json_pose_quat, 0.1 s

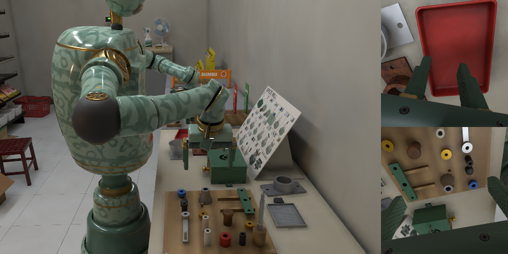R 327 -325 1025, 0 25 -97, -100 -1 0, 110. L 307 330 930, 0 0 -100, 49 87 0, 36. Base. Camera 242 -1132 1431, 4 94 -34, 100 -4 0
{"right": {"position": [0.327, -0.325, 1.025], "rotation": [0.090, -0.703, 0.699, 0.092], "gripper": 0.110}, "left": {"position": [0.307, 0.330, 0.930], "rotation": [0.001, -0.255, -0.967, 0.001], "gripper": 0.036}, "base": [0.000, 0.000, 0.000]}

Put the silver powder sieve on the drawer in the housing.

{"right": {"position": [0.330, -0.314, 1.021], "rotation": [0.085, -0.695, 0.709, 0.085], "gripper": 0.070}, "left": {"position": [0.307, 0.330, 0.929]}}
